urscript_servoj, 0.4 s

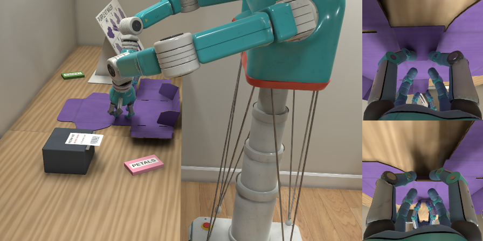R joints 68 35 -76 73 -85 58 85, 522 -96 848, 0 40 -92, -75 60 27, 32, tips 0 -23 123, 24 0 124, 0 22 123, -23 0 123. L joints 69 39 -85 80 -86 46 98, 508 96 827, 7 -43 -90, 67 69 -27, 30, tips 0 22 123, 21 0 122, 0 -22 123, -23 0 123. Torso joints 481. Base. Camera 282 1343 1433, 2 -89 -45, -100 -5 6
servoj([1.1808, 0.6168, -1.3295, 1.2689, -1.4764, 1.0199, 1.4856]) # right
rq_move(191) # right
set_thumb([0.000, -0.023, 0.123]) # right
set_index([0.024, 0.000, 0.124]) # right
set_middle([0.000, 0.022, 0.123]) # right
set_ring([-0.023, 0.000, 0.123]) # right
servoj([1.1986, 0.6768, -1.4864, 1.3978, -1.5056, 0.7967, 1.7083]) # left
rq_move(193) # left
set_thumb([0.000, 0.022, 0.123]) # left
set_index([0.021, 0.000, 0.122]) # left
set_middle([0.000, -0.022, 0.123]) # left
set_ring([-0.023, 0.000, 0.123]) # left
set_torso([0.481])
set_base([0.000, 0.000, 0.0000])

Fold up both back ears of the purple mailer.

servoj([1.2120, 0.5545, -1.3169, 1.2577, -1.4706, 1.0125, 1.5368]) # right
set_index([0.022, 0.000, 0.123]) # right
set_middle([0.000, 0.023, 0.123]) # right
set_ring([-0.022, 0.000, 0.123]) # right
servoj([1.1882, 0.6688, -1.4867, 1.3855, -1.5009, 0.7922, 1.6964]) # left
rq_move(179) # left
set_thumb([0.000, 0.029, 0.126]) # left
set_index([0.032, 0.000, 0.126]) # left
set_ring([-0.023, 0.000, 0.124]) # left
set_base([0.000, 0.000, 0.0002])
